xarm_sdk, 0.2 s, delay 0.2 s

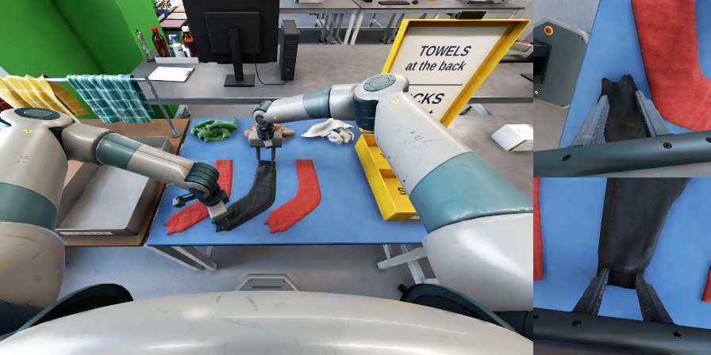R 664 4 19, 0 0 -100, 1 100 0, 48. L 388 165 19, 0 0 -100, 87 50 0, 48. Base. Head 0 54. Camera 129 1 651, 58 0 -82, 0 -100 0
right.set_servo_cartesian([664.1, 4.5, 19.2, -179.8, -0.2, 179.6])
right.set_gripper_position(319)
left.set_servo_cartesian([387.8, 165.2, 19.3, -179.8, 0.0, 120.1])
left.set_gripper_position(319)
base.move(0.0, 0.0, 0.0)
head.move(0.0, 54.4)

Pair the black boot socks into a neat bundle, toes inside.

right.set_servo_cartesian([664.2, 4.3, 35.4, -179.8, -0.1, 179.5])
left.set_servo_cartesian([387.8, 164.8, 35.9, -180.0, 0.1, 119.8])
base.move(0.1, -0.2, 0.0)
